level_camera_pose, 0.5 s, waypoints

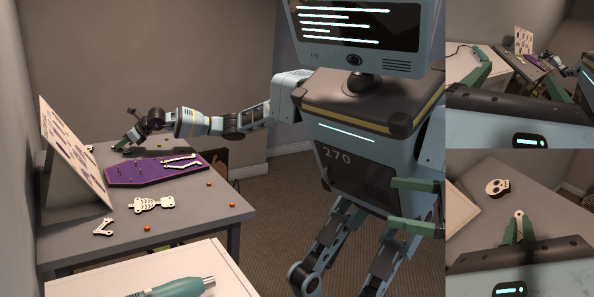R -413 577 1396, -79 60 13, 17 1 99, 12. L 336 357 608, -90 7 42, 40 -19 90, 110. Base. Camera 598, 1 39 92, 100 -2 0
R397644599421560513517501599012 L584589402410507542540481590110 B500500500

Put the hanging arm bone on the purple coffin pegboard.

R401629590421560484481500598000
